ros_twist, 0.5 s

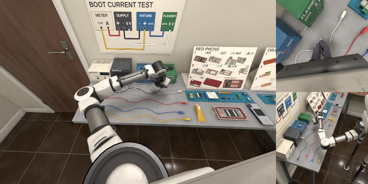R 699 -301 76, 26 -36 -90, -82 -58 -1, 11. Camera 246 -18 596, 64 -15 -76, -24 -97 0

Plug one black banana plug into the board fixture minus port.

twist: {linear: {x: 0.057, y: 0.192, z: -0.004}, angular: {x: 0.00, y: 0.01, z: 0.68}}
gripper: {position: 0.000}
